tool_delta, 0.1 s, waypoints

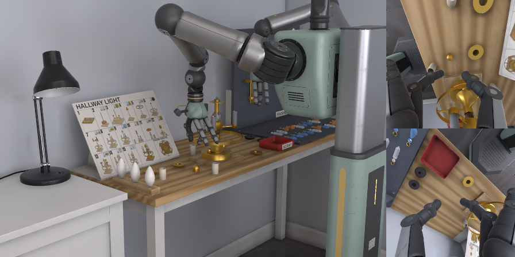R 277 416 2321, 0 100 1, 2 1 -100, 37, tips 0 -28 145, 23 103 129, 0 27 146, -23 102 129. L 8 505 2004, 0 100 2, -57 -1 82, 34, tips 0 31 145, 23 -102 130, 0 -21 146, -23 -102 130. Base. Camera 630, 0 23 97, 100 0 0

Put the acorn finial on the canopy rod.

R500500500500499501499t500500500i500500500m500499500r500500500 L502499535500499512499t500495500i500501501m500496502r500499500 B500500501
